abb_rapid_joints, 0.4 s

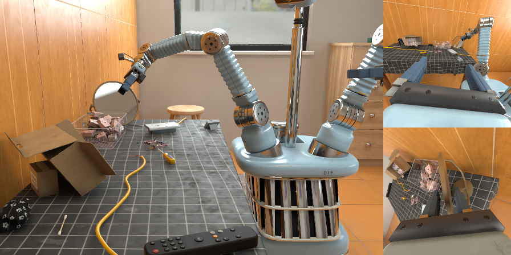R joints 44 3 -70 87 64 76 116, 84 -741 142, 67 -39 -63, -73 -52 -45, 36. L joints -1 3 -3 112 65 88 60, 393 75 235, -11 -99 -7, -99 12 -9, 94. Torso joints 201. Camera 1548 -466 326, -97 1 -23, 0 100 0
T_ROB_R: MoveAbsJ [43.7,3.2,-70.2,86.5,64.0,75.7,116.1], vmax, fine, tool0;
T_ROB_R: g_MoveTo 36.3;
T_ROB_L: MoveAbsJ [-1.0,3.0,-3.2,112.2,64.8,87.6,60.2], vmax, fine, tool0;
T_ROB_L: g_MoveTo 94.0;
Set_torso [201.5];

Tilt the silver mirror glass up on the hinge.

T_ROB_R: MoveAbsJ [44.0,4.2,-70.1,86.2,64.8,76.0,116.1], vmax, fine, tool0;
T_ROB_R: g_MoveTo 0.3;
